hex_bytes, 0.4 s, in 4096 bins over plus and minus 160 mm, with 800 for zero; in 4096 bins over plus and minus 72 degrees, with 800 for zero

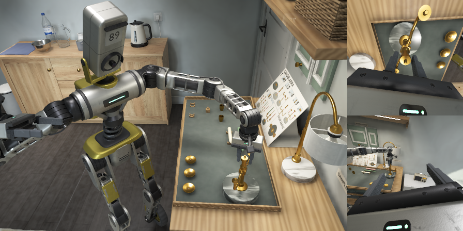R -401 462 619, 100 7 -7, -4 -36 -93, 110. L 243 774 758, 0 100 0, -93 0 37, 36. Base. Camera 983, -3 58 81, 100 6 0

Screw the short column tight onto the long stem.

8008008008008008000008008008007FF8017F3AC8800800800
